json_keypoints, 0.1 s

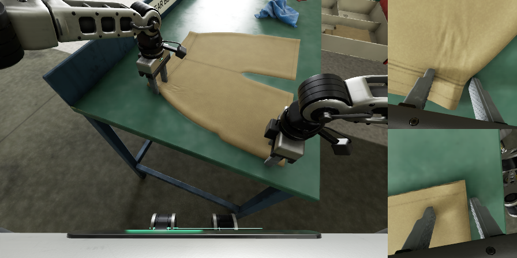R 300 -205 233, 1 -1 -100, -92 38 -2, 52. L 554 117 234, 1 0 -100, -92 38 -1, 52. Base. Head 0 57. Camera 109 0 644, 54 0 -84, 0 -100 0
{"right": {"points": [297.8, -204.3, 352.7, 332.9, -219.2, 233.3, 266.2, -191.6, 232.1]}, "left": {"points": [552.4, 117.7, 353.6, 520.5, 131.0, 233.2, 587.0, 103.4, 234.1]}, "base": [0.0, 0.0, 0.000], "head": [0.001, 1.001]}

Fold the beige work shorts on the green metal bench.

{"right": {"points": [300.1, -205.4, 349.7, 329.8, -217.9, 229.6, 269.6, -193.0, 229.8]}, "left": {"points": [553.5, 116.6, 350.6, 524.2, 129.4, 230.6, 583.4, 104.8, 230.7]}, "head": [0.003, 1.000]}
